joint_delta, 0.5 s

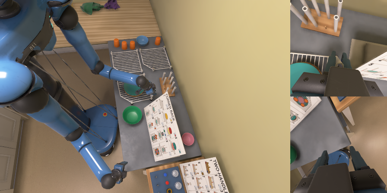R joints 44 3 91 23 -93 -38, 410 -417 901, 27 27 -92, -4 -96 -29, 64. L joints -15 8 90 -16 -72 32, 578 139 939, 48 13 -87, 26 -96 0, 19. Torso joints 818. Base. Camera 467 -425 1997, 4 44 -90, 100 6 7

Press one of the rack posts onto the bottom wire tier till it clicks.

L503502464499534507481 B500500500
